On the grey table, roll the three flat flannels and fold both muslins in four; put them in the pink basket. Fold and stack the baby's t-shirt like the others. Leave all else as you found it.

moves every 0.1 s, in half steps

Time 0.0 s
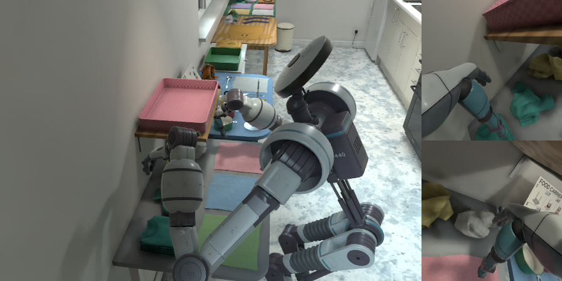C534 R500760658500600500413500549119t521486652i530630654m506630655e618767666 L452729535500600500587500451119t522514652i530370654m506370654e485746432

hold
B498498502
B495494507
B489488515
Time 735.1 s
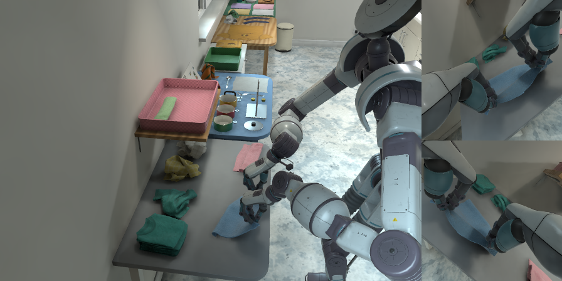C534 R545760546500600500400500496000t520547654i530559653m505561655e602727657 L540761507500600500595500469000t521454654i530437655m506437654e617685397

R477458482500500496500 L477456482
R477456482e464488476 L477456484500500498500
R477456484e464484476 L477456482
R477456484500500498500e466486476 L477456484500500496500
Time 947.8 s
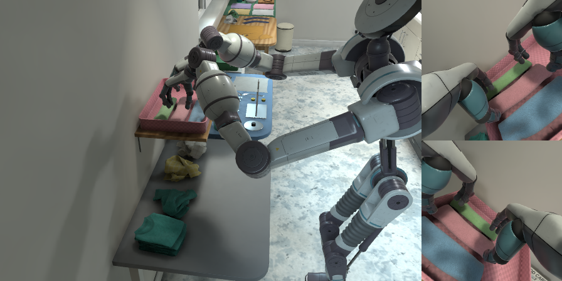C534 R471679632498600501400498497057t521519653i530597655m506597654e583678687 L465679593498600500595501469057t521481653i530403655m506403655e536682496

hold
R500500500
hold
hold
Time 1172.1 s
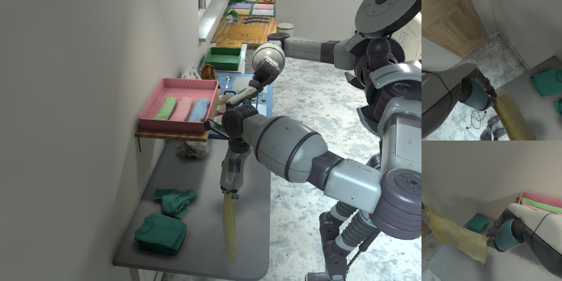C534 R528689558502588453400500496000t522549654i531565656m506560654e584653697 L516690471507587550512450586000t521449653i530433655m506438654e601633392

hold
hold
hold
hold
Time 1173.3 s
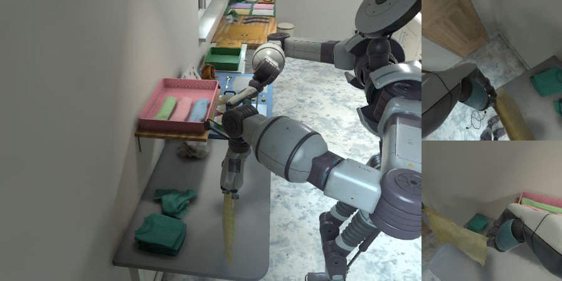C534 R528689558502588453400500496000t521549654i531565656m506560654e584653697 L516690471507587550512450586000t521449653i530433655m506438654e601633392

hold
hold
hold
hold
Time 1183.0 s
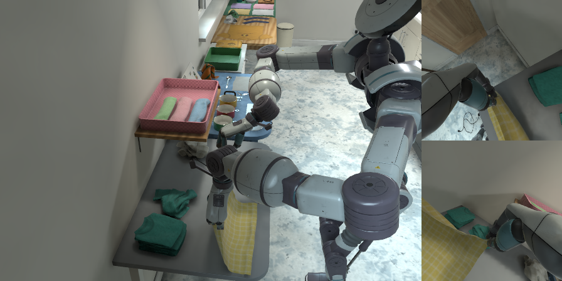C534 R515722557478597486403478496000t520550654i530563655m506560654e572665680 L504728475505587549509450586000t521449653i530433655m506438654e588641398

R478524502507502512500e491510487 L476520504
R478524504507502512500e493510486 L476520502
R478526504507502512500 L476522504
R478524502507502514500 L474520504
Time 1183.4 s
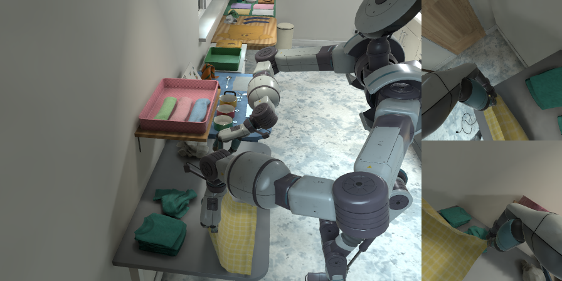C534 R510727557470595492405470496000t520550654i530563655m506560654e570667678 L499732476505587549509450586000t521449653i530433655m506438654e584642401

R478524502507502514500 L476522504
R478526502509502513500 L476522504e479502513
R478524502509502511500 L476522504
R478524502507502512500 L474522502
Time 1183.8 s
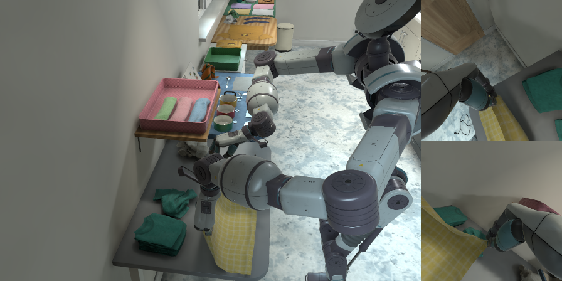C534 R505732558462593497407462495000t520550654i530563655m506560654e569671674 L494737476505587549509450586000t521449653i530433655m506438654e580643403

R476524504505502512500 L474524504
R476526504505502512500e497512488 L474522504
R474524504505500510500e497508488 L474524504
R474524502503500510500e497510488 L472524504
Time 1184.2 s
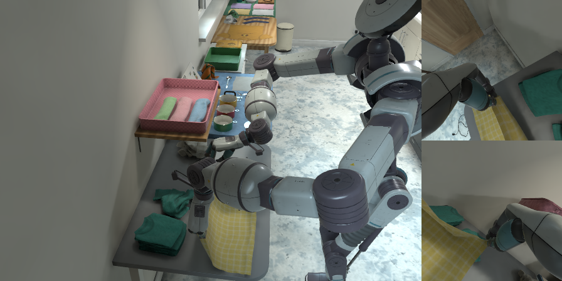C534 R500736559456590501411456495000t520550654i530563655m506560654e568673672 L488741477505587549509450586000t521449653i530433655m506438654e575645407

R474526504503502510500 L472526502
R474526504503502512500 L472526504
R472524504503500512500 L470524504
R474524504503500510500 L474524504
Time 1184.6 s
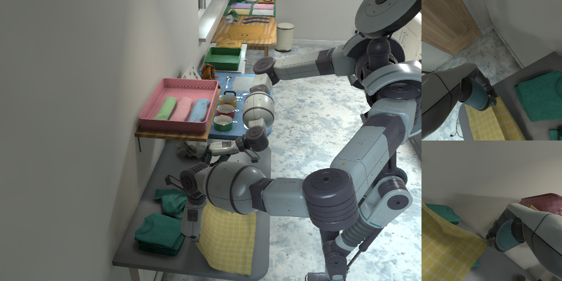C534 R494742559449586503414449494000t520549654i530563655m506560654e568677669 L482747478505587550509450586000t521449653i530433655m506438654e571647411

R484514501502500506500 L484514503
R494506500 L494504500
hold
hold
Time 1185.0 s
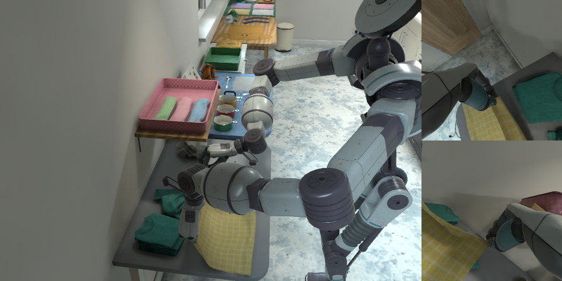C534 R493743560448585504415448494000t520549654i530563655m506560654e568678669 L481748478505587549509450586000t521449653i530433655m506438654e569648412

hold
hold
hold
R500500502
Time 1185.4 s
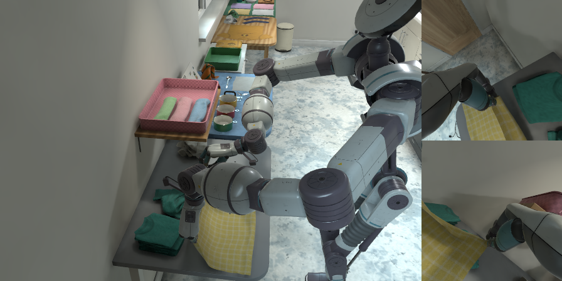C534 R493743560448585504415448494000t520549654i530563655m506560654e568678669 L481748478505587549509450586000t521449653i530433655m506438654e569648412

L500500500
hold
hold
R514504497500500498500e498498500 L512502497
R526506496498500494500e500500502 L524506496
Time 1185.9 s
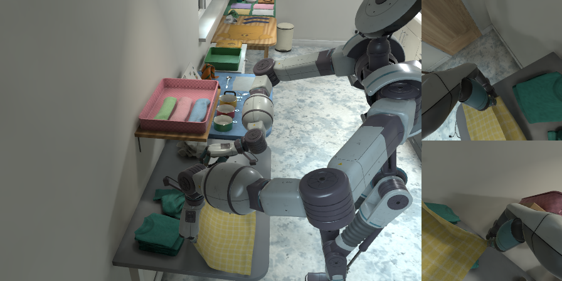C534 R493743560448585504415448494000t520549654i530563655m506560654e569678669 L482748478505587549509450586000t521449653i530433655m506438654e570648412

R534506494498500494500e504502504 L532508494
R534504494498500494500e506504504 L530506494
R534506496497500492500e506504504 L530504494
R532510496497500492500e504506506 L530508494
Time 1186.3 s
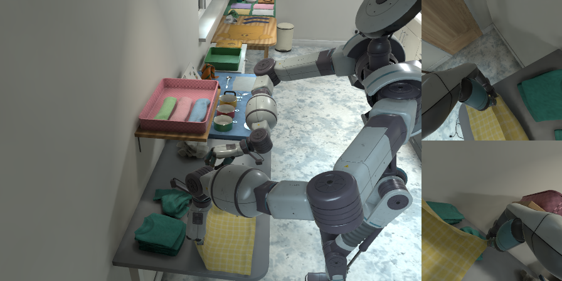C534 R501745558452588502412452495000t520549654i530563655m506560654e570679670 L488749477505587549509450586000t521449653i530433655m506438654e574648409

R530508496500500494500 L530506494
R532506494500498496500 L528504496
R534504494500500496500 L530504496
R532506494500500496500 L530506494
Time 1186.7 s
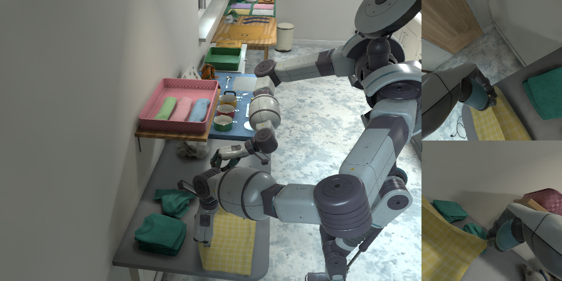C534 R507746558455589501411455495000t520549654i530563655m506560654e571681670 L494750476505587549509450586000t521449653i530433655m506438654e577648406

R532506494500500496500e502504498 L528506494e517492487
R532506494500500496500e500502498 L528506494
R532504494500500496500 L528504494
R534508494500500494500 L530508494
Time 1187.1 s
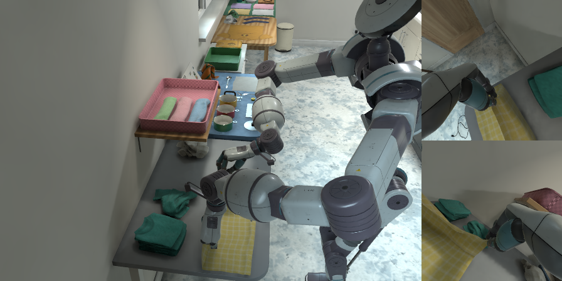C534 R514747556457591501410458495000t520550654i530563655m506560654e571682670 L500752475505587549509450586000t521449653i530433655m506438654e581647403

R532506494 L528506496
R530506494500500496500 L528506496
R530510494500500496500e502508496 L528508494
R528514496e502508496 L528510496
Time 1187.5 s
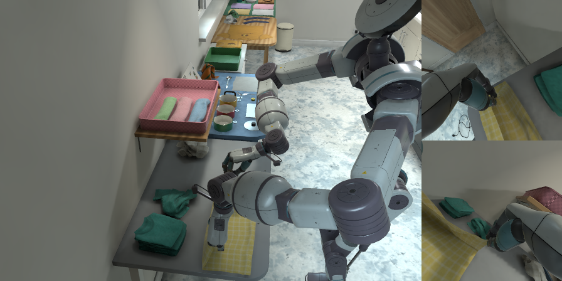C534 R520749555460592500408460495000t520550654i530563655m506560654e572685670 L505753474505587549509450586000t521449653i530433655m506438654e585648401

R528516496500500498500e504510496 L526514496
R528518496e506514496 L526516496
R528516496500500498500e506514496 L526514496
R528516496500500498500e506516496 L526514496
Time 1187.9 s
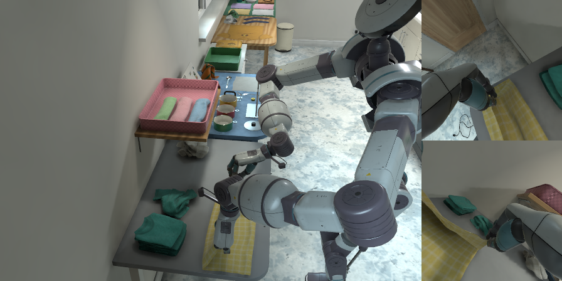C534 R526752554461592500408461495000t520550654i530563655m506560654e573687669 L511756473505587549509450586000t521449653i530433655m506438654e588648399

R528518496500500498500e506516496 L526516496
R526518496500500498500e506516496 L526514496
R526518496500500498500e506514496 L526514496
R526516496500500498500 L524514496
